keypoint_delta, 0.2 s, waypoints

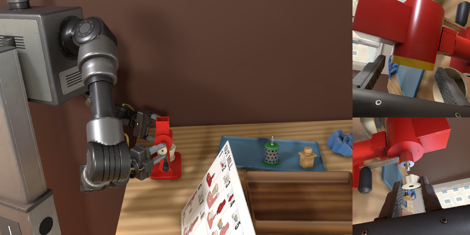R -83 623 1145, 68 0 73, 0 -100 0, 30. L -79 623 1304, 87 23 -43, -26 97 0, 84. Base. Camera 769, -2 40 92, 100 4 0

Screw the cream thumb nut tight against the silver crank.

R499500500501470501501529501 L502501499500499501500499501 B500500500
